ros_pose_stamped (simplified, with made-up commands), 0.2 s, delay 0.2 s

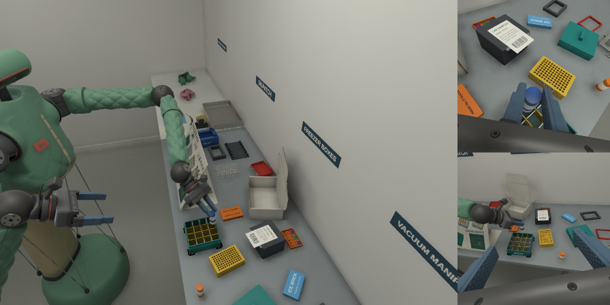R 667 -470 455, 77 47 -43, 57 -81 13, 110. L 931 -209 168, 65 -40 -65, -52 -85 0, 23. Base. Camera 1062 -986 1042, -6 81 -59, 100 7 0
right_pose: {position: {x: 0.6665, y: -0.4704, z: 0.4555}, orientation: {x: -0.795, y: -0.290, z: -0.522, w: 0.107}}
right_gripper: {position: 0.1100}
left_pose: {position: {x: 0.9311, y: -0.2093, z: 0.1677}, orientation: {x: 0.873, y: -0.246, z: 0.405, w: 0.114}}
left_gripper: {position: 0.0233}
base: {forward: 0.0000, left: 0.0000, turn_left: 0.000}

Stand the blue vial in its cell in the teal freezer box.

right_pose: {position: {x: 0.6664, y: -0.4695, z: 0.4557}, orientation: {x: -0.794, y: -0.291, z: -0.523, w: 0.106}}
left_pose: {position: {x: 0.9296, y: -0.2145, z: 0.1365}, orientation: {x: 0.870, y: -0.253, z: 0.407, w: 0.115}}
left_gripper: {position: 0.0127}
